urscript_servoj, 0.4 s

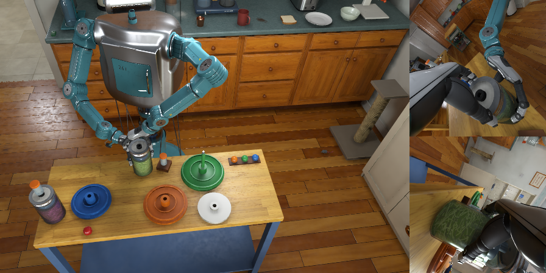R joints 38 12 -69 79 102 -27 -148, 420 145 80, 64 67 -38, -72 69 0, 89, tips 15 -6 125, 21 98 125, 4 99 126. L joints 117 42 -141 114 103 -15 -13, 424 147 174, 0 0 -100, -39 92 0, 86, tips 16 6 125, 21 -95 125, 4 -95 126. Torso joints 391. Base. Camera 1230 648 1272, -65 -16 -75, -27 96 3
servoj([0.6550, 0.2137, -1.2005, 1.3703, 1.7726, -0.4799, -2.5760]) # right
rq_move(18) # right
set_thumb([0.015, -0.006, 0.125]) # right
set_index([0.021, 0.098, 0.125]) # right
set_middle([0.004, 0.099, 0.126]) # right
servoj([2.0398, 0.7376, -2.4663, 1.9834, 1.7978, -0.2543, -0.2325]) # left
rq_move(27) # left
set_thumb([0.016, 0.006, 0.125]) # left
set_index([0.021, -0.095, 0.125]) # left
set_middle([0.004, -0.095, 0.126]) # left
set_torso([0.391])
set_base([0.000, 0.000, 0.0000])

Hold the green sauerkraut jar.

servoj([0.6550, 0.2134, -1.2029, 1.3715, 1.7690, -0.4750, -2.5720]) # right
rq_move(56) # right
set_thumb([0.015, 0.019, 0.128]) # right
set_index([0.020, 0.078, 0.127]) # right
set_middle([0.004, 0.088, 0.126]) # right
servoj([1.7285, 0.8307, -2.0374, 1.8065, 2.0822, -0.6790, -0.9212]) # left
rq_move(67) # left
set_thumb([0.016, -0.020, 0.128]) # left
set_index([0.020, -0.075, 0.126]) # left
set_middle([0.005, -0.089, 0.126]) # left
set_base([0.000, 0.000, -0.0001])
